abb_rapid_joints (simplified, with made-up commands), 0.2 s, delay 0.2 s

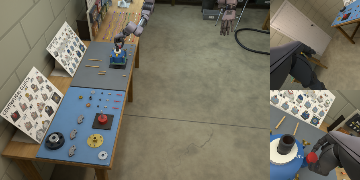R joints 22 2 63 -35 -91 100, 504 -397 127, 1 0 -100, -17 -98 0, 14, tips 15 26 124, 22 66 125, 5 45 63, -12 43 55, -28 40 51. L joints 11 34 126 25 -82 1, 522 387 407, 26 20 -94, -95 24 -21, 96, tips 15 12 123, 26 -105 124, 5 -106 125, -16 -106 122, -40 -102 103. Torso joints 738. Base. Camera 2026 210 1213, -68 -21 -70, -29 96 0
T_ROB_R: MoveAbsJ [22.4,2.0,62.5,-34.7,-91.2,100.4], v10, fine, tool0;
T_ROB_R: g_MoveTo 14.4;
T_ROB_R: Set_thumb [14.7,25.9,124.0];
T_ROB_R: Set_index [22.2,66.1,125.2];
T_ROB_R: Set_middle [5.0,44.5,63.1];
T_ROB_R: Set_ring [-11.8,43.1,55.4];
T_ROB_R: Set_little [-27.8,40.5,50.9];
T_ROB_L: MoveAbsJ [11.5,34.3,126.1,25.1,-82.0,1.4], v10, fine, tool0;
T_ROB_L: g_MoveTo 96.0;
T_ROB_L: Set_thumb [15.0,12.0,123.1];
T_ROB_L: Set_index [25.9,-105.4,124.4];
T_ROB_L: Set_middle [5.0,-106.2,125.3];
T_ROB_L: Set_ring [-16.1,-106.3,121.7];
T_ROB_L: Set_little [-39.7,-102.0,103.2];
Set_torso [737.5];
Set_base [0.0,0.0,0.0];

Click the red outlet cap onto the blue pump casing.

T_ROB_R: MoveAbsJ [22.3,2.1,61.5,-34.6,-90.2,101.1], v30, fine, tool0;
T_ROB_R: g_MoveTo 0.0;
T_ROB_R: Set_thumb [20.1,53.6,114.2];
T_ROB_R: Set_index [20.2,39.2,114.2];
T_ROB_R: Set_middle [5.0,44.6,63.1];
T_ROB_R: Set_ring [-11.7,43.1,55.4];
T_ROB_R: Set_little [-27.6,40.6,50.9];
Set_base [0.2,0.1,0.0];
